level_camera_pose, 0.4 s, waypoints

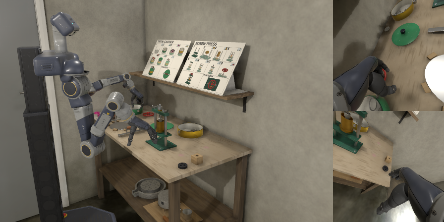R -121 492 1179, 0 100 0, 94 0 34, 96, tips 15 -12 123, 21 106 124, 4 106 125, -13 107 122, -28 104 102. L -232 552 2027, -13 99 1, -98 -13 12, 29, tips 15 -16 124, 15 -77 126, 6 -43 74, -10 -40 66, -22 -39 59. Base. Camera 656, 0 28 96, 100 1 0
R470623545500600500594500534096t500500500i500500500m500500500r500500500l500500500 L442638757487599501402487512029t500500500i500500500m500500500r500500500l500500500 B500500500

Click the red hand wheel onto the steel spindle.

L453641769494600498408494462030r500500499
